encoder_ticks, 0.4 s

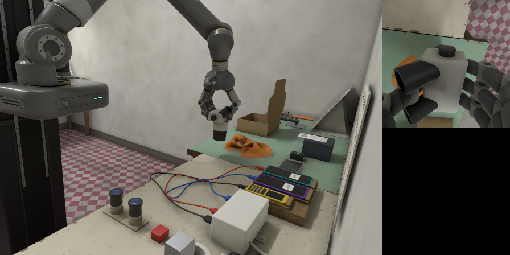R joints -68 36 -37 103 -123 -54 28, 487 399 935, 2 21 -98, -99 11 0, 50, tips 0 -43 175, 30 32 178, 0 31 178, -30 29 178. Torso joints 752. Camera 751 -535 1146, -36 89 -28, 92 39 7
1279,2456,1629,3225,649,1439,2367,50,0,-43,175,30,32,178,0,31,178,-30,29,178,752

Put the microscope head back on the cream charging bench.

1390,2472,1626,3198,668,1409,2268,35,0,-16,169,30,16,174,0,16,174,-30,15,174,752
